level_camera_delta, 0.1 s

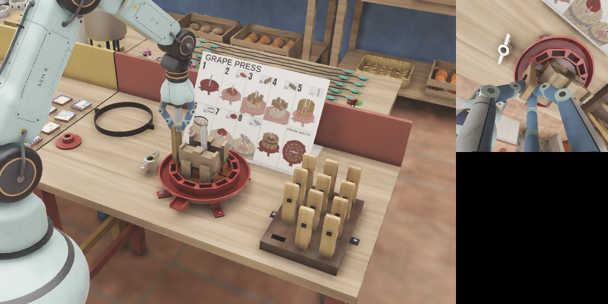R -123 762 1196, -2 100 -1, 91 1 -42, 7, tips 0 -20 146, 5 4 144, -7 4 144. Base. Camera 946, 1 58 82, 100 -2 0

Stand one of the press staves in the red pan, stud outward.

R499500500500500500493t500514493i494493495m504494496 B500500500
